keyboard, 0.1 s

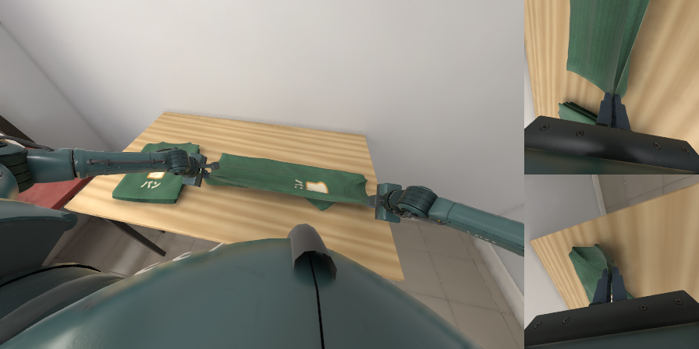R 388 540 321, 9 86 49, -17 50 -85, 5. L -227 543 453, 8 87 49, -17 49 -85, 4. Base. Head 12 50. Camera 623, 0 77 64, 100 0 0

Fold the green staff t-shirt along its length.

R> f1 s1 L> x4
